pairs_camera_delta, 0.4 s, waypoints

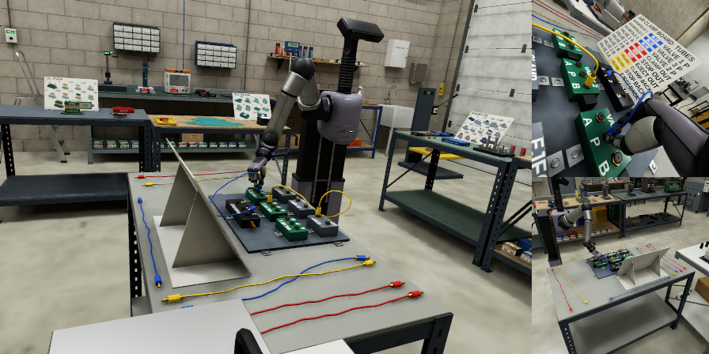R -29 37 1390, 1 99 13, -60 11 -79, 2, tips 14 28 104, 13 49 106, 5 38 53, -8 36 47. Base. Camera 503, 8 -95 -29

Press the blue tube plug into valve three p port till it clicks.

position x=-3 y=-8 z=+1 rotation rx=+0.5 ry=+0.0 rz=+0.2 grip=+10 thumb thumb_x=-1 thumb_y=-6 thumb_z=+0 index index_x=-1 index_y=+7 index_z=+0 middle middle_x=+0 middle_y=-1 middle_z=+8 ring ring_x=+0 ring_y=-2 ring_z=+8
